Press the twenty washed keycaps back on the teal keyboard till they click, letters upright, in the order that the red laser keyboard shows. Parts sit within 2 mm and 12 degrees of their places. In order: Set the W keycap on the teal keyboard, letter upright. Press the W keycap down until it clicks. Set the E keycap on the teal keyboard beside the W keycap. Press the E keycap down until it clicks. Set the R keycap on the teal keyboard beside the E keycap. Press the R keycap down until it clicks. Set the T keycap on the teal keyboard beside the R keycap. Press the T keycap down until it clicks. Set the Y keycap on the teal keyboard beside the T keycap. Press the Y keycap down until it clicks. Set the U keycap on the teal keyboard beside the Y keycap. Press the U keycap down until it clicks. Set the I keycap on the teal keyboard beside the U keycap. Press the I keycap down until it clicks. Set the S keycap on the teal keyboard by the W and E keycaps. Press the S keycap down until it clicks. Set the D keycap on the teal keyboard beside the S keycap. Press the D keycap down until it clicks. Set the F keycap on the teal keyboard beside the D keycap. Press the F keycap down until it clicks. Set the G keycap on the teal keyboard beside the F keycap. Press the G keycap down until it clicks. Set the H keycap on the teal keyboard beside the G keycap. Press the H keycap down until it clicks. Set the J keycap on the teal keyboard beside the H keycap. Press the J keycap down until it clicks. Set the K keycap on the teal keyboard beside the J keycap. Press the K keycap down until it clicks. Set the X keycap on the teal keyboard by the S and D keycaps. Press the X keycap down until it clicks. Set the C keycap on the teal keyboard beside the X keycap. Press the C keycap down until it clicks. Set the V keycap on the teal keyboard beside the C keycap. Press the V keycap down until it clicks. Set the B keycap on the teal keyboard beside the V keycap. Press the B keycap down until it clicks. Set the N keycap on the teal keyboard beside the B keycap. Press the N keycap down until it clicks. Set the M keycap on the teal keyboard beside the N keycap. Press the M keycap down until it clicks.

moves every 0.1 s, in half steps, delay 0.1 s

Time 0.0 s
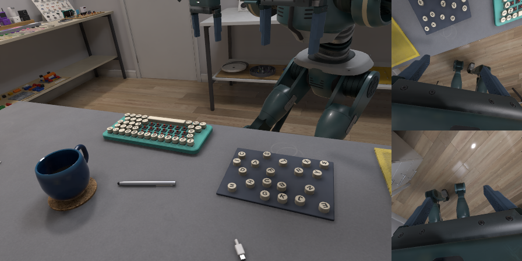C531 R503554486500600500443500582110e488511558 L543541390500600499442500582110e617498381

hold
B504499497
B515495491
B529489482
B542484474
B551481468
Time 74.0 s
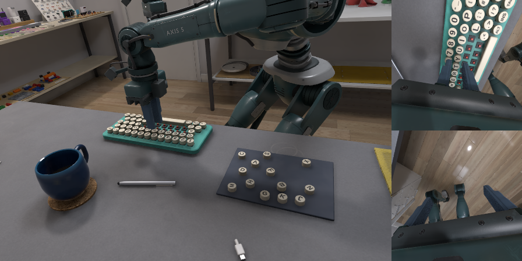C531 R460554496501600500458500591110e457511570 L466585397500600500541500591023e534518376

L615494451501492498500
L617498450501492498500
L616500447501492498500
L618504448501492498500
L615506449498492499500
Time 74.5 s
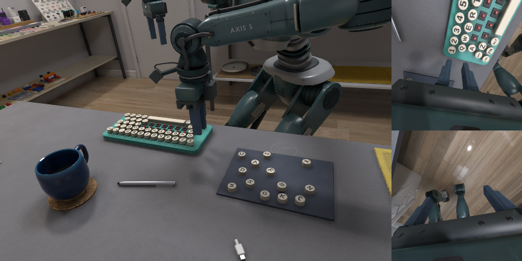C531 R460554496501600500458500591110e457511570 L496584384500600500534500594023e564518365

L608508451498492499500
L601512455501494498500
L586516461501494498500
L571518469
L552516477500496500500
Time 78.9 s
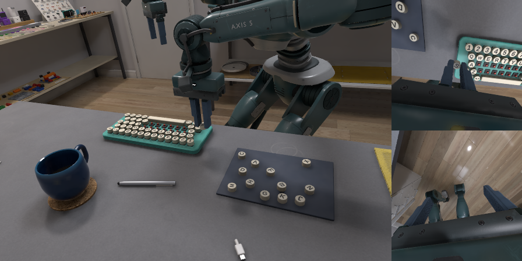C531 R460554496500600500458500591110e457510570 L493583390501600499408501540015e565517365

L451512528499444502500e447496514
L464510520499458502500
L474508515500470500500
L484506510502480501500
L492504506502490501500
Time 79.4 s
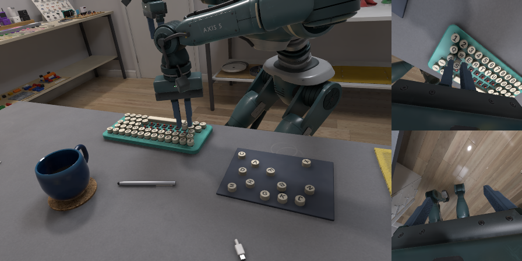C531 R460554496501600500458500591110e457511570 L482586396500600499400500499015e551516369

hold
hold
hold
L500508500
L500516500499500502500
L500518500
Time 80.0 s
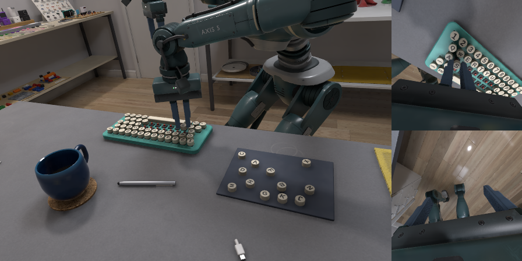C531 R460554496501600500458500591110e457511570 L482587397500600500400500497015e550516369

L501512498
hold
hold
hold
L500500500500500500510
L500500500500500500507
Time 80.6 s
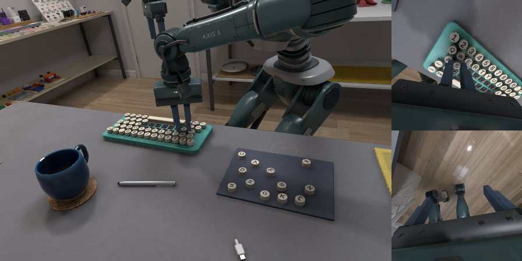C531 R460554496501600500458500591110e457511570 L482590396499600499400499497015e550517369

hold
hold
hold
L499496502
hold
L500496500
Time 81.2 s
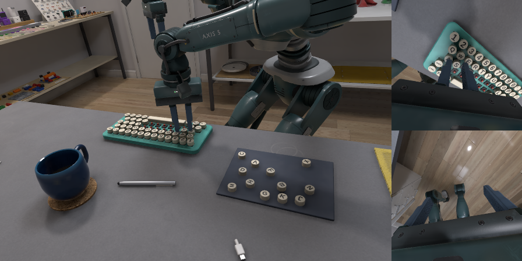C531 R460554496501600500458500591110e457511570 L482589397499600500400499497022e550517369

hold
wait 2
L500500500498500499478
hold
L500500500500500500500
hold
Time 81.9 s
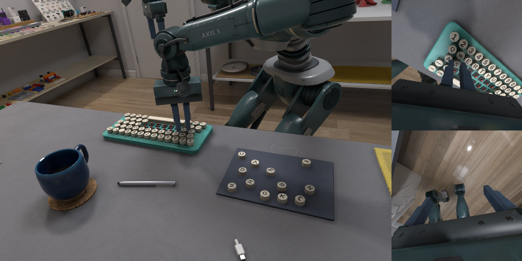C531 R460554496501600500458500591110e457511570 L482589396499600499400499497009e550517369

hold
hold
L500504500
L500512500
L500518500
